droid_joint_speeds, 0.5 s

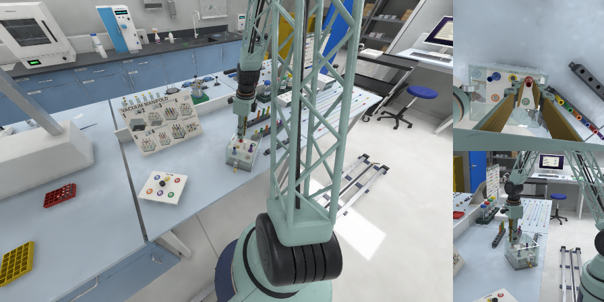R joints 27 29 125 0 26 119, 567 -270 135, 0 0 -100, 56 -83 0, 24. Torso joints 159. Base. Head -33 48. Camera 47 168 727, 57 -36 -74, -54 -84 0

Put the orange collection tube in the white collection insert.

[0.00, -0.06, -0.03, 0.00, 0.08, 0.00, 0.88, 0.000, 0.000, 0.000, 0.000, 0.00, 0.00]
